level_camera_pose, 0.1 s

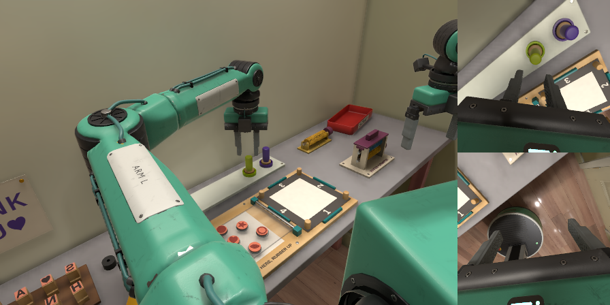R 427 341 584, 0 100 0, 97 0 24, 110. L 22 415 709, 0 100 -1, 99 0 -16, 36. Camera 518, -4 51 86, 100 7 0
R607585396500600500597500524110 L505604427500600499599500484036

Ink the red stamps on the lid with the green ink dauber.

L506605432500600500599500488036
